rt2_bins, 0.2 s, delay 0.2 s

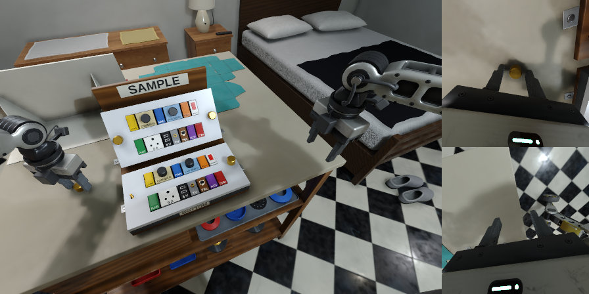R 420 -320 118, 0 0 -100, -96 -26 0, 62. L 460 351 17, 0 0 -100, -26 -97 0, 45. Base. Head -8 48. Camera 118 -11 505, 66 -9 -75, -14 -99 0

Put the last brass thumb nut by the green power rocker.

0 128 128 128 128 128 128 112 128 128 129 128 128 128 222 128 128 128 128 128
